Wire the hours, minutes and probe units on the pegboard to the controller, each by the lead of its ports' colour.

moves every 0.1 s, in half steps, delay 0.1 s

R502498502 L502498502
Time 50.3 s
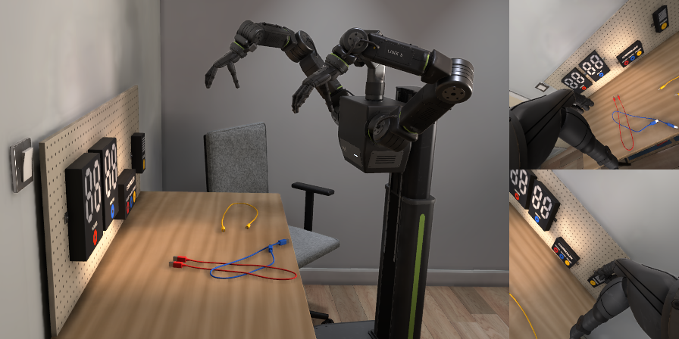C514 R474546747500600500402500479081t513490603i518589604m503590605r489590602l476588586e541514813 L541549636500600500598500520081t513510603i518411604m503410605r489410602l476412586e635528642

B501500496
B503501484
R502500504 B506501468
B509501452
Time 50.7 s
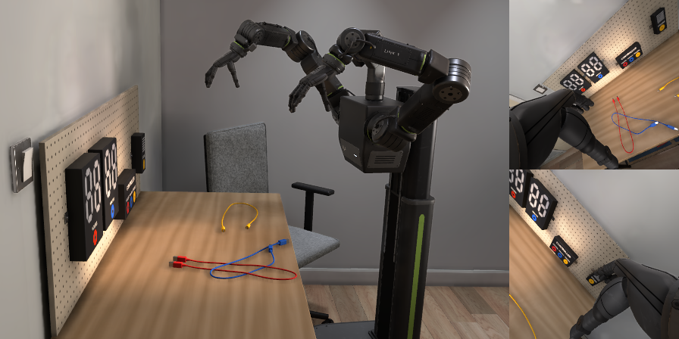C514 R473546749500600500402500481081t513490603i518589604m503590605r489590602l476588586e542514814 L539548637500600500598500519081t513510603i518411604m503410605r489410602l476412586e632528641

B512501441
L500498506 B513502432
B514502428
B514501428
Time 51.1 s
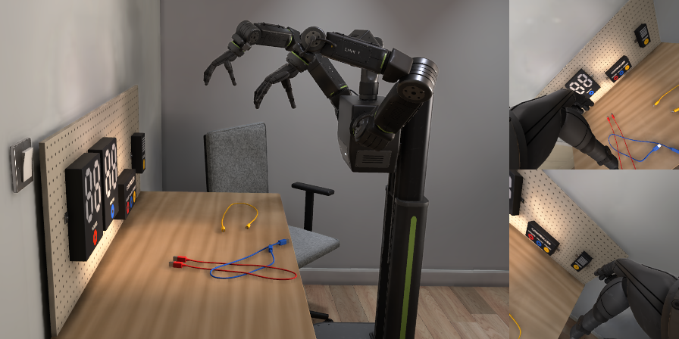C514 R470547772500600500400500497081t513490603i518589604m503590605r489590602l476588586e548515824 L516549650500600500600500503081t513510603i518411604m503410605r489410602l476412586e610528639

B513501432
B512501440
B510502451
B507501465
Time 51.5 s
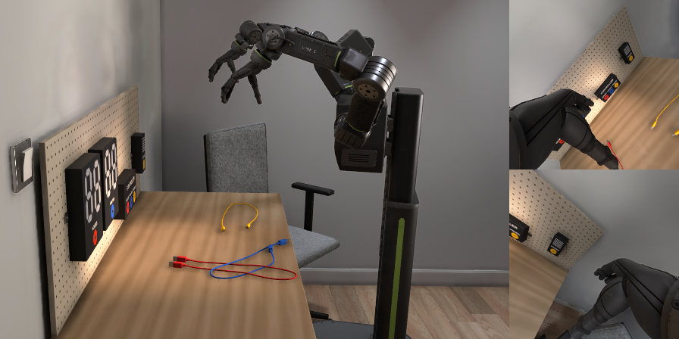C514 R472546801500600500402500519081t513490603i518589604m503590605r489590602l476588586e558514834 L491548673500600500598500481081t513510603i518411604m503410605r489410602l476412586e582528641

B503500481
hold
hold
hold
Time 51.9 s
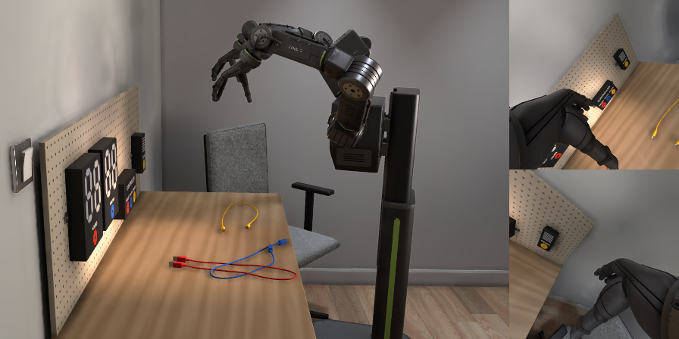C514 R473546807500600500403500524081t513490603i518589604m503590605r489590602l476588586e562514837 L486548678500600500597500476081t513510603i518411604m503410605r489410602l476412586e573528643

hold
hold
hold
R504498502
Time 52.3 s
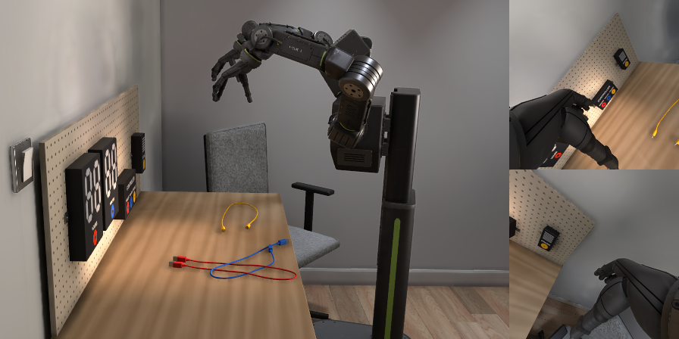C514 R473546807500600500403500524081t513490603i518589604m503590605r489590602l476588586e562514837 L486549678500600500597500476081t513510603i518411604m503410605r489410602l476412586e573528643

hold
hold
hold
hold
Lm500501500
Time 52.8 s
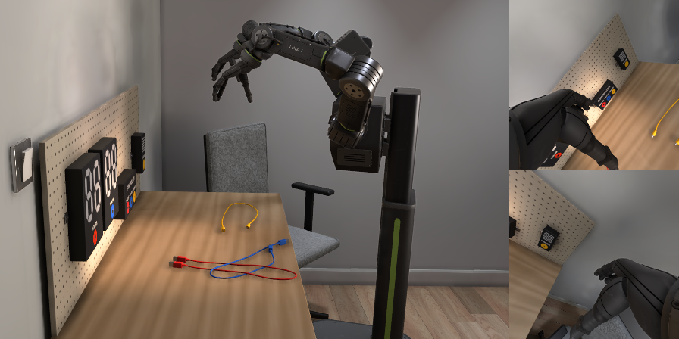C514 R473546807500600500403500524081t513490603i518589604m503590605r489590602l476588586e562514837 L486549678500600500597500476081t513510603i518411604m503410605r489410602l476412586e573528643

Li498500500m500516499r500509501l500502501
Li497500500m500537488r500536496l502520506
Li496500500m501548468r502554473l505545497
Li497500500m502537463r502545457l506552474
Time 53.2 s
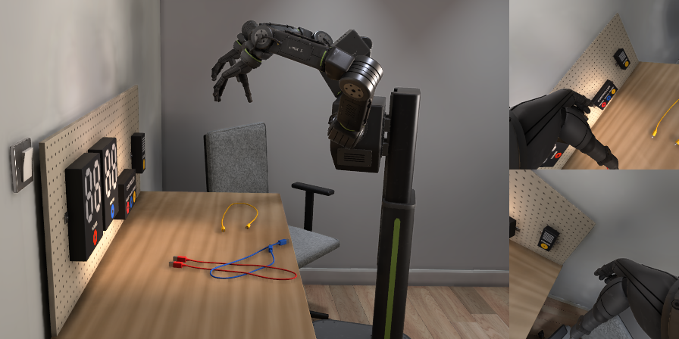C514 R473546807500600500403500524081t513490603i518589604m503590605r489590602l476588586e562514837 L486549678500600500597500476081t513510603i517411604m503419605r490415603l476414587e573528643

Li498500500m502517472r502522461l504535460
Lr501504479
Lm500502494l500501487
Li500501500m500500496r500500496l500499495
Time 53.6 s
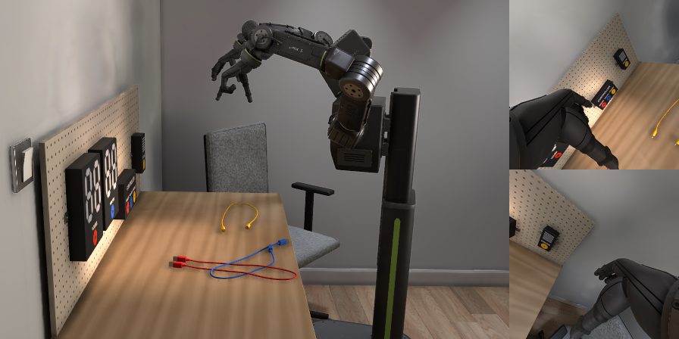C514 R473546807500600500403500524081t513490603i518589604m503590605r489590602l476588586e562514837 L486549678500600500597500476061t513511603i513411604m505463567r491467560l482468555e573528643

L502504498502496500500t500494501i500506501
L500512492504488500500t500489501i500511501
L497524484508478498500t500488501i500515501
L495536478510468499500t500487500i500514500
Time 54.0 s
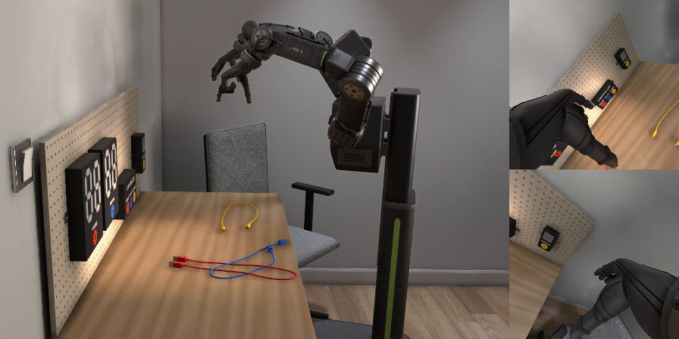C514 R473546807500600500403500524081t513490603i518589604m503590605r489590602l476588586e562514837 L486549678500600501598500479053t513505604i513417605m505463563r492467556l482467550e573528642

L494548472512460499500t500488500i500513500
L492554467514458501500t500487500i500512500
L490558465514456501500t500487500i500512500
L490560463514456501500t500489500i500505500e516492507
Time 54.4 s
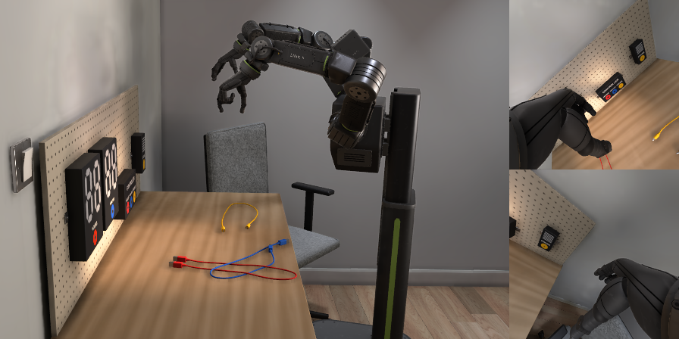C514 R473546807500600500403500524081t513490603i518589604m503590605r489590602l476588586e562514837 L484556674500600507600500497032t513492604i513432605m505463563r492467556l482467550e576529642

L490562463514456503500t500492500i500505500
L490562463514456503500t500497499i500507499m500500499r500500499
L490564463512456505500t501483495i502522493m500500497r500500498l500500498
L490566461512456505500t500498500i500502500m500501500r500500499l501500500e498502498
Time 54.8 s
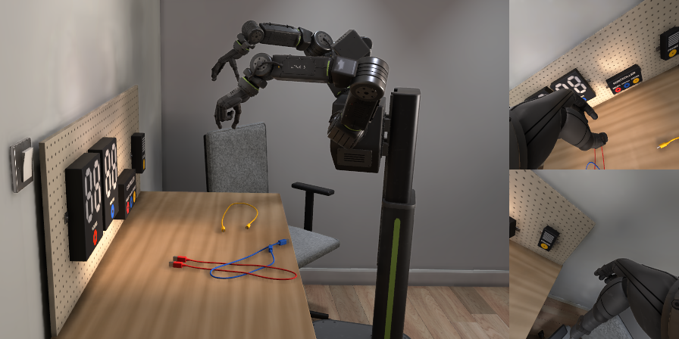C514 R473546807500600500403500524081t513490603i518589604m503590605r489590602l476588586e562515837 L482568667496598517596500526014t513480604i513442605m505463563r492467556l482467550e579528643

L490568461512458507500t501486497i502510497m500500499r500499499l501500499e492508494
L488568461514458507500t499507502i498488503m500500502r500500501l500500501e488506493
L488570461511456509500i499492502e484496503
L488570463511456509500m500500501r500500501l500500501e478492505
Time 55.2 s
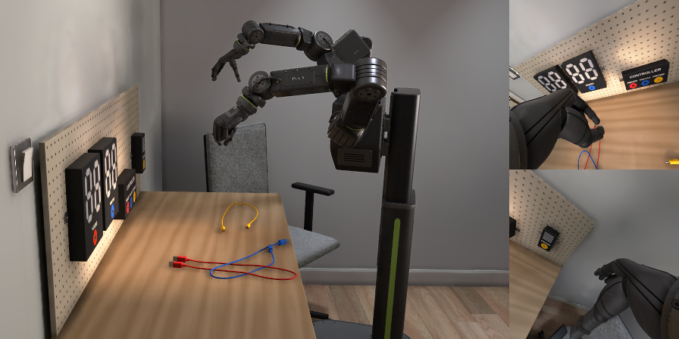C514 R473546807500600500403500524081t513490603i518589604m503590605r489590602l476588586e562514837 L479579661489597522588500547000t513470603i514453603m505464561r492466555l482467549e578529642

L490572463509456511500e472498502
L488572463509456511500
L488574461509456511500
L488576461509456513500
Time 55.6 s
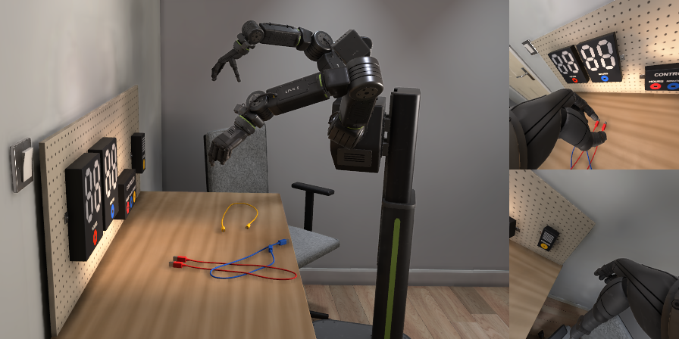C514 R473546807500600500403500524081t513490603i518589604m503590605r489590602l476588586e562514837 L477591654477594524573500569012t512478604i513444605m505463563r492466556l482467550e574529642

L488578461507456512500
L486578463507456514500
L486580463507456514500
L486582465505456514500
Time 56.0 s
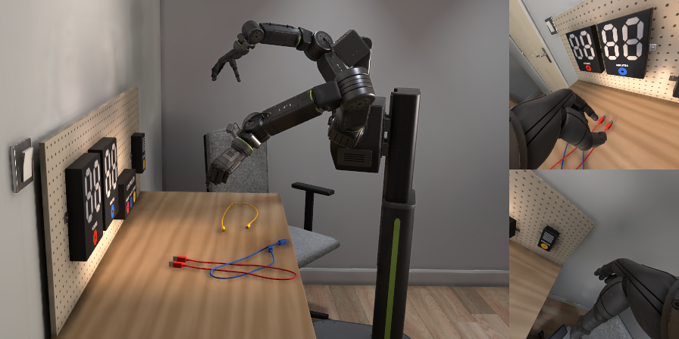C514 R473546807500600500403500524081t513490603i518589604m503590605r489590602l476588586e562514837 L473607646464591521550500587012t512478604i513443605m505463563r492466556l482467550e568536638

L486584465505454514500
L484586465503454514500
L482590465503454514500
L482594467501456514500
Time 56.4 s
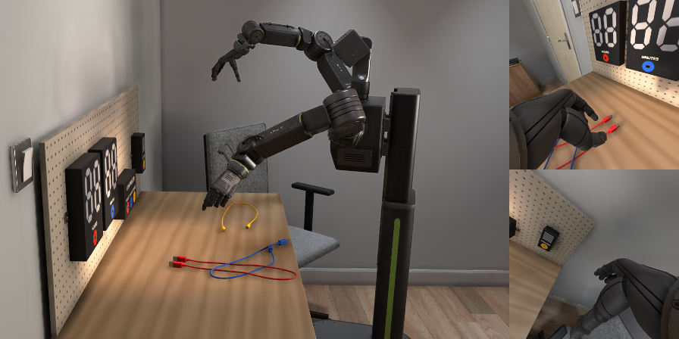C514 R473546807500600500403500524081t513490603i518589604m503590605r489590602l476588586e562514837 L470621639451586513525499597012t512478604i513443605m505463563r492466556l482467550e561550632

L482594471501460514500
L484588475499466512500
L485576483500476508500
L489560489
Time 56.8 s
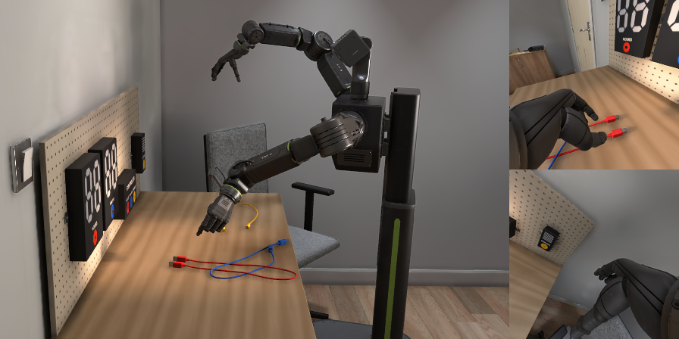C514 R473546807500600500403500524081t513490603i518589604m503590605r489590602l476588586e562514837 L466636634444583503504499600012t512478604i513443605m505463563r492466556l482467550e553568630

L492542494498494502500
L494526498
L498514500
hold
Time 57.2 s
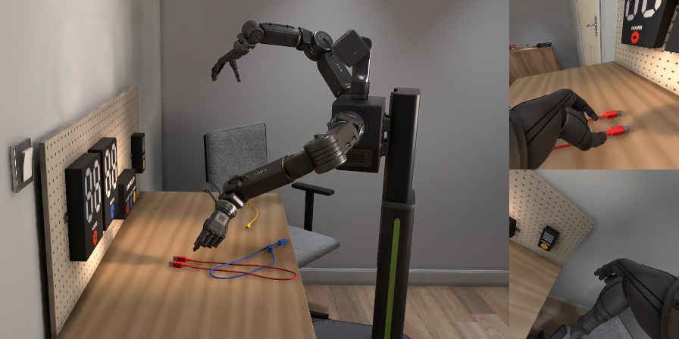C514 R473546807500600500403500524081t513490603i518589604m503590605r489590602l476588586e562514837 L464646631442581497495500600012t512478604i513443605m505463563r492466556l482467550e550578631

L502500500
L502498500
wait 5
L504496502
hold
L504496502
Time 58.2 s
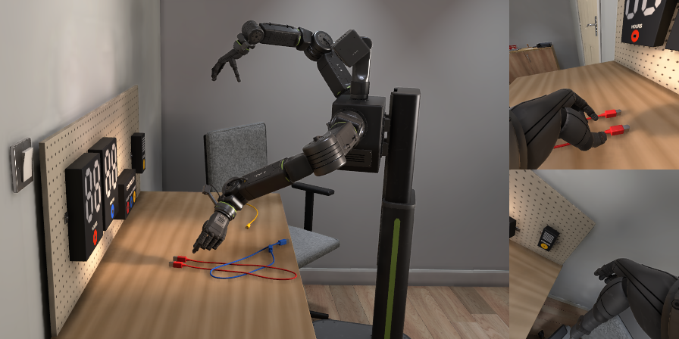C514 R473546807500600500403500524081t513490603i518589604m503590605r489590602l476588586e562514837 L463648631442581497495500600012t512478604i513443605m505463563r492466556l482467550e550579631

hold
hold
L498500500500510500500
L492502500500518500500
L484508499500526502500
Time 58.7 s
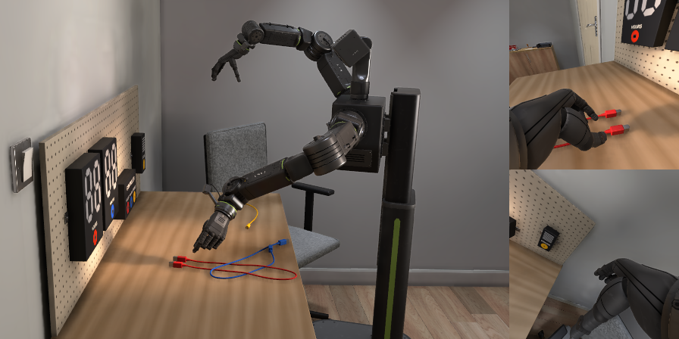C514 R473546807500600500403500524081t513490603i518589604m503590605r489590602l476588586e562514837 L464647631442581497495500600012t512478604i513443605m505463563r492466556l482467550e550578631

L476512499500526502500
L472518498500520502500
L472522500500512500500
L478524503
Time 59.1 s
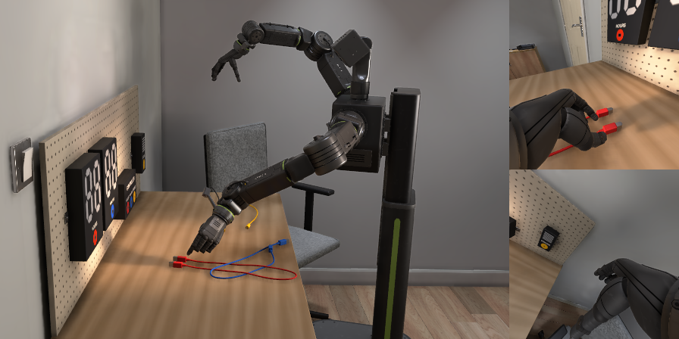C514 R473546807500600500403500524081t513490603i518589604m503590605r489590602l476588586e562514837 L460650631441581506511500599012t512478604i513443605m505463563r492466556l482467550e550579631

L484522503
L492516502
L496512500
hold
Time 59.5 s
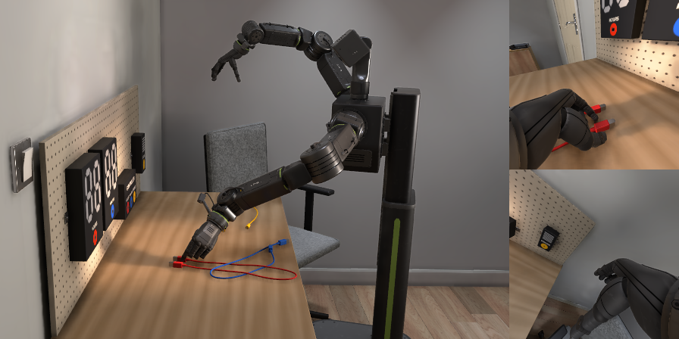C514 R473546807500600500403500524081t513490603i518589604m503590605r489590602l476588586e562514837 L456654631442581508513500599012t512478604i513443605m505463563r492466556l482467550e549584632

L500502502
L502500502
hold
hold
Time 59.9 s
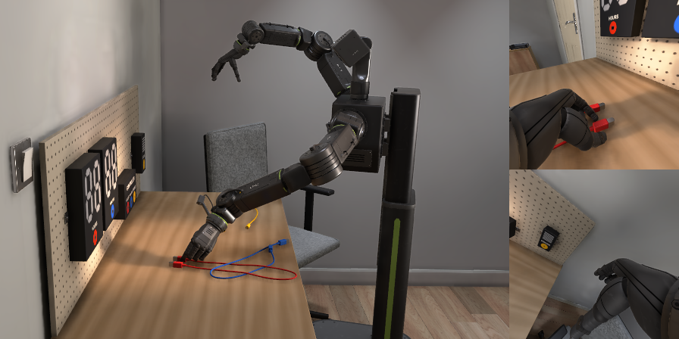C514 R473546807500600500403500524081t513490603i518589604m503590605r489590602l476588586e562514837 L455655631442581507513500599012t512478604i513443605m505463563r492466556l482467550e548586633

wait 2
Lt500495500i500505500
hold
Li500505500
Lt500496500i500506500
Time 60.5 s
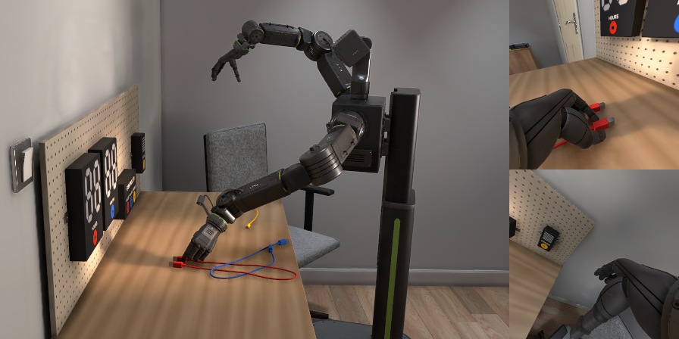C514 R473546807500600500403500524081t513490603i518589604m503590605r489590602l476588586e562514837 L455655631442581507513500599007t512474604i513447606m505463562r492466556l482467550e548586633

Lt500496500i500505500
Li501506500
Li501504498
Lt501492497i502510496m500500498r500500498l500500499
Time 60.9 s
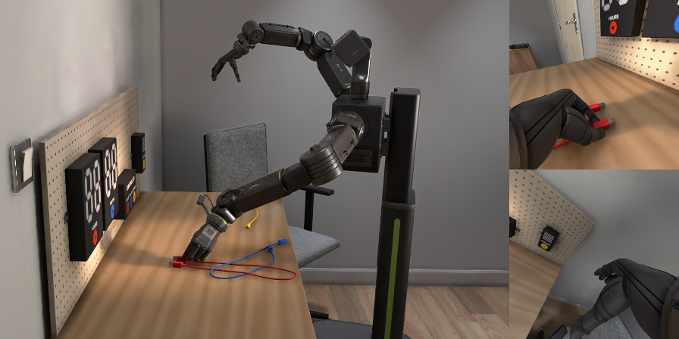C514 R473546807500600500403500524081t513490603i518589604m503590605r489590602l476588586e562514837 L455655631442581507513500599003t512472605i513451606m505463562r492466556l482467550e548586633

Lt502485494i503515493m500500497l500500498
Lt502483494i503515494r500500497l501500498
L502494500i502515494m500500497l501500498
L502490500m500500497r500500498l501500498
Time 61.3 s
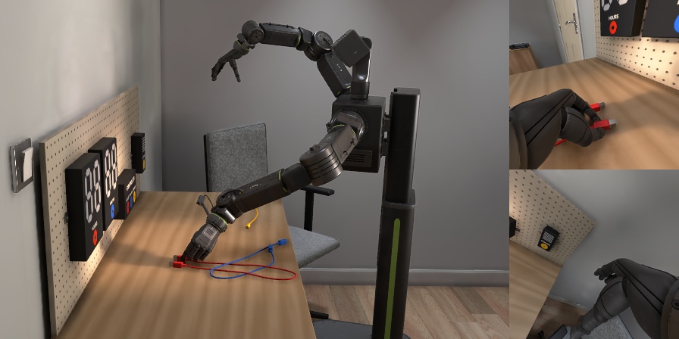C514 R473546807500600500403500524081t513490603i518589604m503590605r489590602l476588586e562514837 L455655631442581507513500599001t512471604i516452605m505463560r492466553l482467548e548586633

L502482500i500516493r500500498
L502472502t503485495m500500497r500500498l500500498
L502456502
L502438502m500500497r500500498l500500498
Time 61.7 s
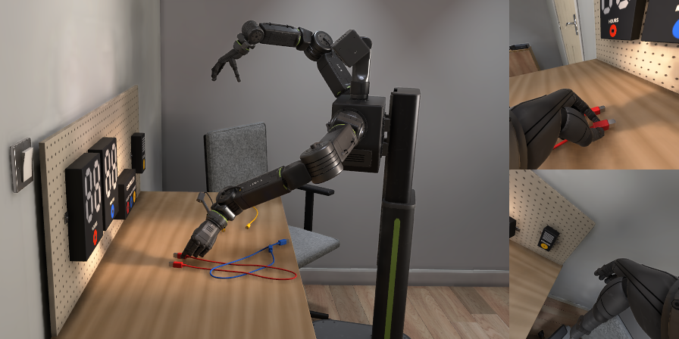C514 R473546807500600500403500524081t513490603i518589604m503590605r489590602l476588586e562514837 L455652631442581507513500599001t512471604i513452605m506463556r492467551l482467546e549584632

L502424502
L504414502
L504414502t503485494m500499498r500499498l500499499
L504422500
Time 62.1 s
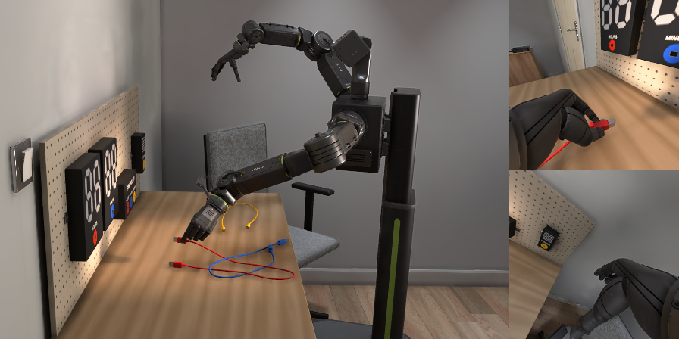C514 R473546807500600500403500524081t513490603i518589604m503590605r489590602l476588586e562514837 L455639631442581507513500599001t512471604i513452605m506463554r492467550l482467545e550577631

L502438502
L502454502
L502470502r500499499l500499499
L502480500
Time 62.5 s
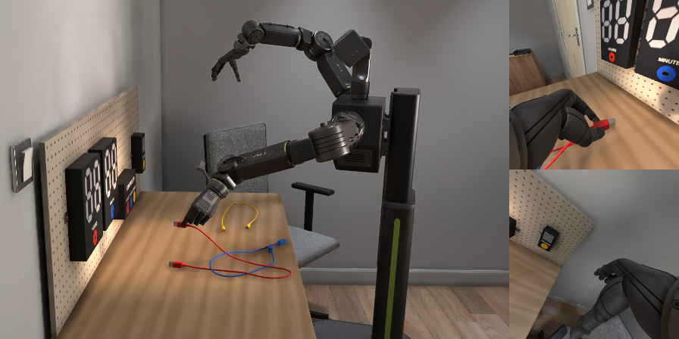C514 R473546807500600500403500524081t513490603i518589604m503590605r489590602l476588586e562514837 L456629631442581507513500599002t513471604i513452605m506462553r492466548l482466544e552570631

L502488500
hold
Lt503485495r499499499
hold
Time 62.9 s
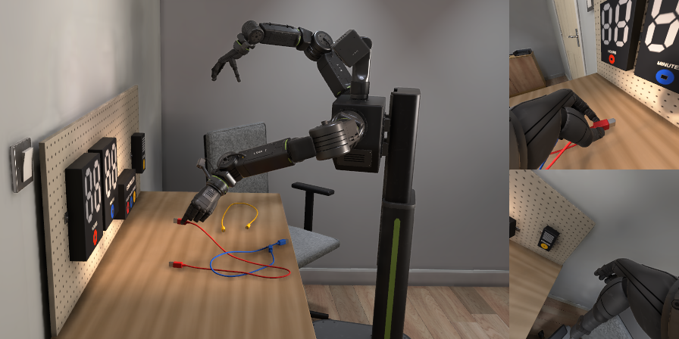C514 R473546807500600500403500524081t513490603i518589604m503590605r489590602l476588586e562514837 L456628631442581507513500599001t513471604i514452605m506462553r492465547l482465543e553569631

hold
hold
B499503495
B496511481
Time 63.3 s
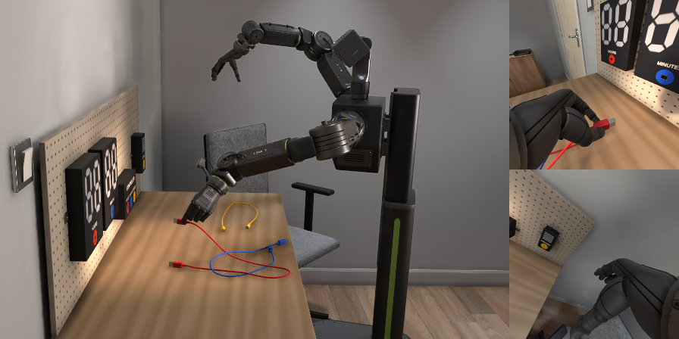C514 R473546807500600500403500524081t513490603i518589604m503590605r489590602l476588586e562514837 L455628631442581507513500599002t513471604i514452605m506462553r491464547l482465543e553569631

B493521464
B492527453
B492526455
B494518469
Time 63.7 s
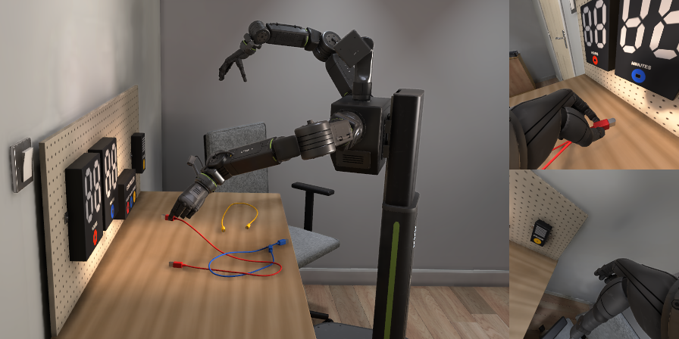C514 R480546812500600500406500534081t513490603i518589604m503590605r489590602l476588586e571514833 L444627638443581514523500597002t513471604i514452605m506462553r491464547l482465543e543568628

hold
hold
hold
hold
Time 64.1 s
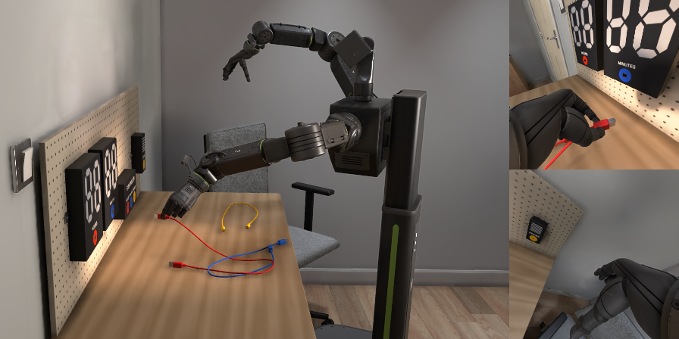C514 R483546813500600500407500537081t513490603i518589604m503590605r489590602l476588586e575515830 L440628641443581515527500596002t513471604i514452605m506462553r491464547l482465543e536569627

hold
hold
hold
hold
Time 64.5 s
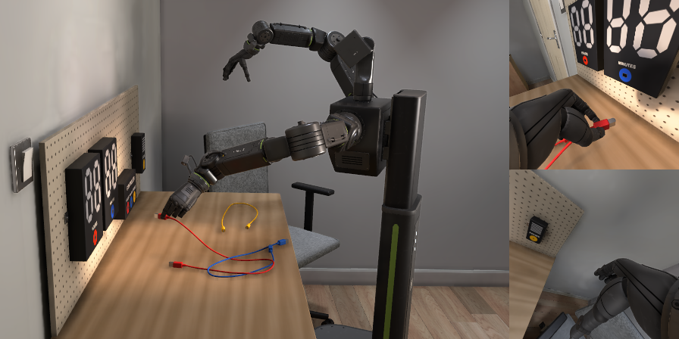C514 R483546813500600500407500537081t513490603i518589604m503590605r489590602l476588586e575514830 L440628641443581516527500596002t513471604i514452605m506462553r491464547l482465543e537569627

hold
hold
hold
L502488502508498498500
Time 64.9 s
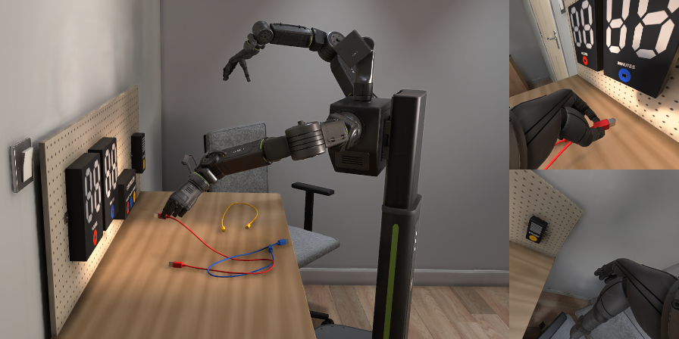C514 R483546813500600500407500537081t513490603i518589604m503590605r489590602l476588586e575514830 L440628641443581516527500596002t513471604i514452605m506462553r491464547l482465543e537569627

L502478504516498495500
L503470512527496492500
L503472518535494488500
L503478524541492486500
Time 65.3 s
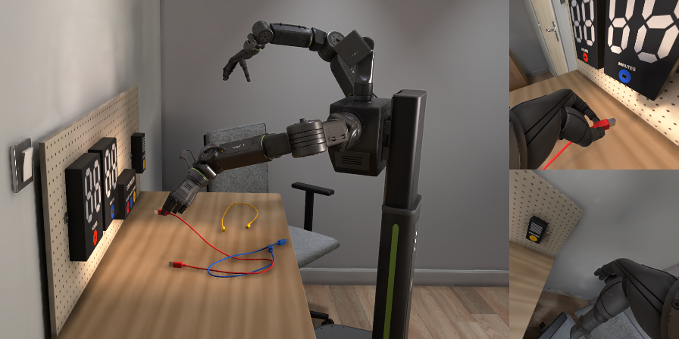C514 R483546813500600500407500537081t513490603i518589604m503590605r489590602l476588586e575514830 L440625642446581523525489596002t513471604i514452605m506462553r491464547l482465543e537567627

L500484528543492487500
L500492532543492489500
L500496534543494491500
L500502536543492491500
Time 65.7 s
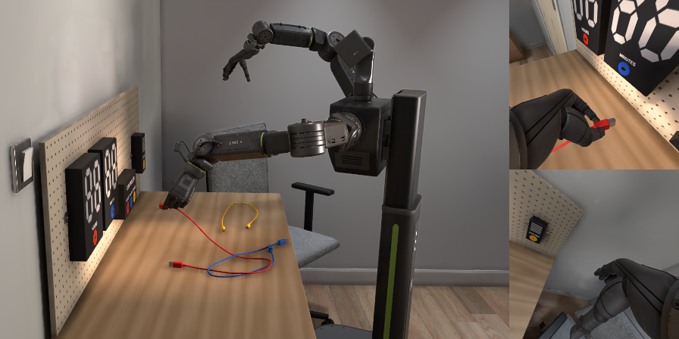C514 R483546813500600500407500537081t513490603i518589604m503590605r489590602l476588586e575514830 L440622647450577538519467592002t513471604i514452605m506462553r491464547l482465543e537567627

L500504536543492491500
L498506538543492491500i503515494
L498510538543492493500
L496512540542492495500
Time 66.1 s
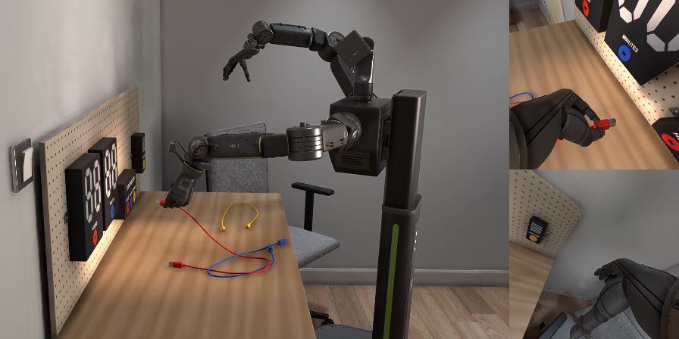C514 R483546813500600500407500537081t513490603i518589604m503590605r489590602l476588586e575514830 L440623655452566557511440579001t513471604i515452605m506462553r491464547l482465543e536570627

L496514540542490495500
L493514542544490495500
L494516540544490495500
L491518542544490497500t505485494i499516493
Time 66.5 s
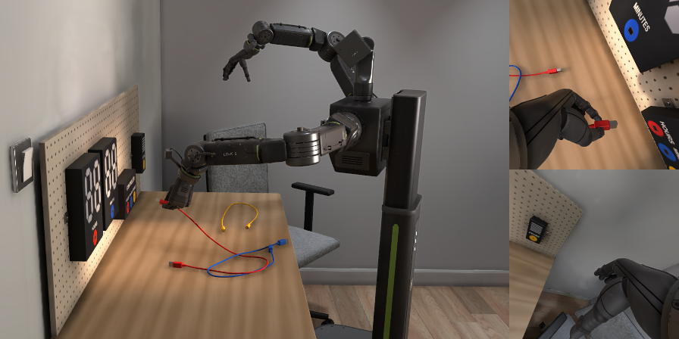C514 R483546813500600500407500537081t513490603i518589604m503590605r489590602l476588586e575514830 L438625662450551570505421562001t512470604i517452606m506462553r491464547l482465543e534573627

L489520541542490497500
L485522541542490499500
L483522543542490499500
L479522543544490501500
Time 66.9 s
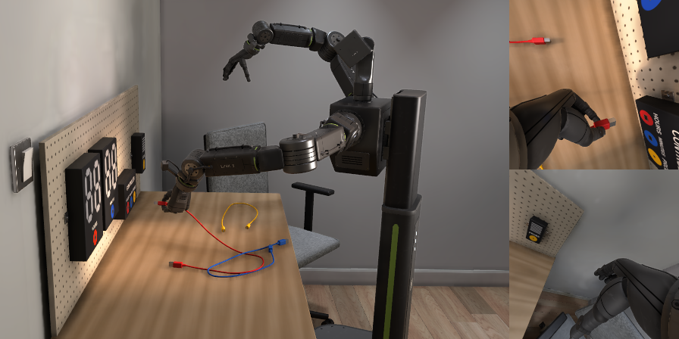C514 R483546813500600500407500537081t513490603i518589604m503590605r489590602l476588586e575514830 L435629669446533578500408539001t515471604i514452605m506462553r491464547l482465543e532578629

L475522543544490501500
L469526542542490501500
L461526542542488501500
L452524537536490502500
